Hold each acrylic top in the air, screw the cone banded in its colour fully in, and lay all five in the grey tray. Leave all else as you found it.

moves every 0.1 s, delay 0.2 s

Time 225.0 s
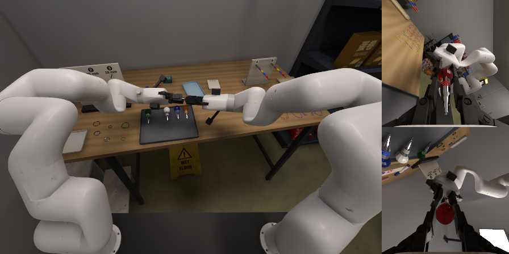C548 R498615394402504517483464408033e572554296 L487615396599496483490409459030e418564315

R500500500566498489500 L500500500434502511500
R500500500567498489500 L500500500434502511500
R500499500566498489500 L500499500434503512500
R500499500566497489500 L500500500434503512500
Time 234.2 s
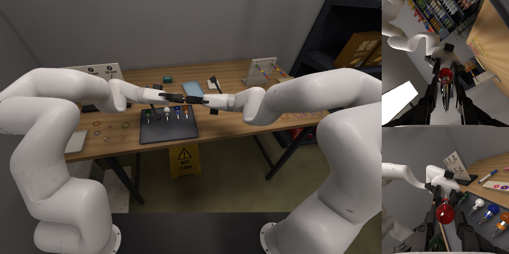C548 R498615394401503517516557581033e571554296 L487615396599497483513578561030e419563315

R500500499562498489500e496500499 L500500500439502510500
R500500500541498493500 L501499500459502507500
R500500500518499497500 L500500500482501503500
hold
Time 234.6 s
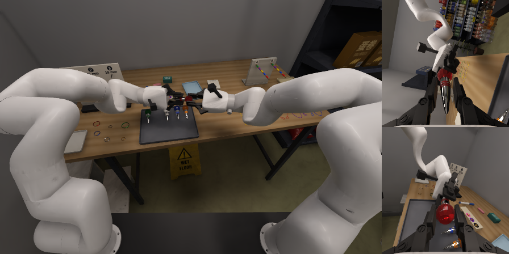C548 R498615394402503517515462591033e571554296 L487615396599497483498595469030e419563315

hold
R500499500500500500500 L500500500500500500500
hold
R500499500501500500500
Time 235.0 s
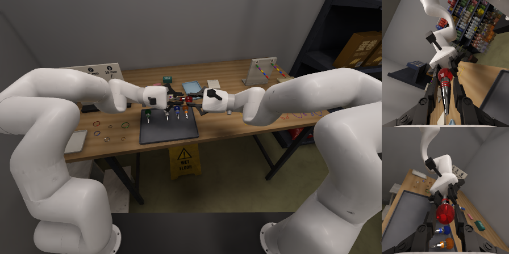C548 R498615394401503517513448584033e570554296 L487615396598496483495589454030e419564315

L500500500
R500500500
hold
hold
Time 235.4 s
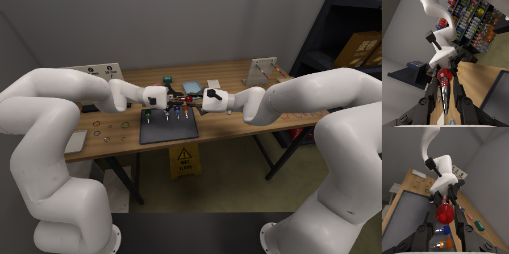C548 R498615394401503517512447584033e570554296 L488615395598496483495588454030e419564315

hold
R499501500
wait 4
L500500500500500500470
hold
